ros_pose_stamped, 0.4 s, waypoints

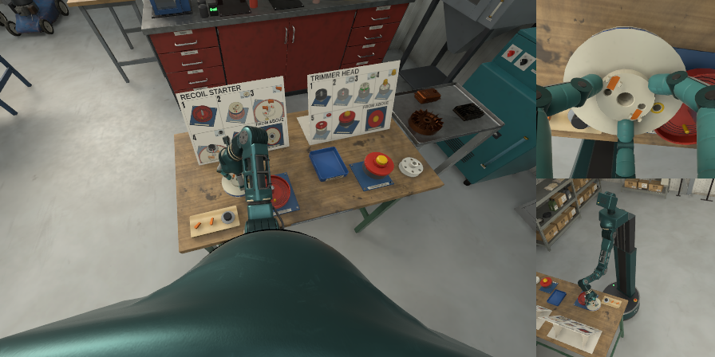R 499 153 100, 0 1 -100, -6 -100 -1, 51, tips 0 -34 151, 29 17 151, -29 17 151. Base. Camera 98 6 782, 51 4 -86, 9 -100 0
pose: {position: {x: 0.4994, y: 0.1535, z: 0.1002}, orientation: {x: -1.000, y: 0.028, z: -0.001, w: 0.003}}
gripper: {position: 0.0506}
thumb: {thumb_x: 0.0000, thumb_y: -0.0336, thumb_z: 0.1515}
index: {index_x: 0.0290, index_y: 0.0167, index_z: 0.1514}
middle: {middle_x: -0.0293, middle_y: 0.0169, middle_z: 0.1513}
base: {forward: 0.0000, left: 0.0000, turn_left: 0.000}

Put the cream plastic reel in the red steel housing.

pose: {position: {x: 0.4954, y: 0.0933, z: 0.1233}, orientation: {x: -0.965, y: 0.262, z: -0.001, w: -0.002}}
gripper: {position: 0.0369}
thumb: {thumb_x: 0.0000, thumb_y: 0.0001, thumb_z: 0.1350}
index: {index_x: -0.0113, index_y: -0.0058, index_z: 0.1257}
middle: {middle_x: 0.0110, middle_y: -0.0057, middle_z: 0.1256}
